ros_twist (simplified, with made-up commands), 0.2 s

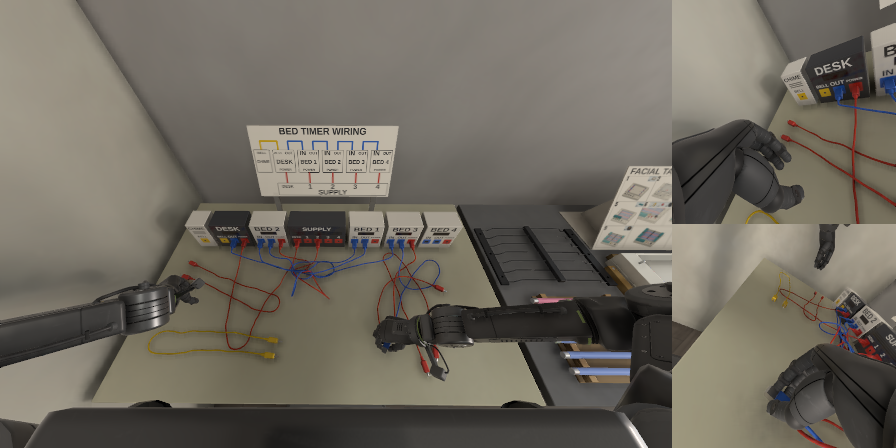R 257 -131 46, -13 4 -99, 35 94 0, 9, tips 14 28 104, 18 50 105, 3 50 105, -10 48 102, -23 45 92. L 360 380 133, 10 -10 -99, -71 -71 0, 28, tips 13 -19 104, 17 -60 105, 3 -59 105, -11 -60 102, -23 -62 91. Base. Head 0 50. Camera 129 1 705, 64 0 -77, 0 -100 0

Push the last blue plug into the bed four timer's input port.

right_twist: {linear: {x: -0.034, y: 0.087, z: -0.008}, angular: {x: 0.04, y: 0.00, z: -0.18}}
right_gripper: {position: 0.000}
right_thumb: {thumb_x: 0.000, thumb_y: 0.000, thumb_z: 0.000}
right_index: {index_x: 0.000, index_y: 0.000, index_z: 0.000}
right_middle: {middle_x: 0.000, middle_y: 0.000, middle_z: 0.000}
right_ring: {ring_x: 0.000, ring_y: 0.000, ring_z: 0.000}
right_little: {little_x: 0.000, little_y: 0.000, little_z: 0.000}
left_twist: {linear: {x: 0.000, y: 0.000, z: 0.000}, angular: {x: 0.00, y: 0.00, z: 0.00}}
left_gripper: {position: 0.027}
left_thumb: {thumb_x: 0.000, thumb_y: 0.000, thumb_z: 0.000}
left_index: {index_x: 0.000, index_y: 0.000, index_z: 0.000}
left_middle: {middle_x: 0.000, middle_y: 0.000, middle_z: 0.000}
left_ring: {ring_x: 0.000, ring_y: 0.000, ring_z: 0.000}
left_little: {little_x: 0.000, little_y: 0.000, little_z: 0.000}
cmd_vel: {linear: {x: 0.000, y: 0.000}, angular: {z: 0.00}}
head: {pan: 0.00, tilt: 0.00}
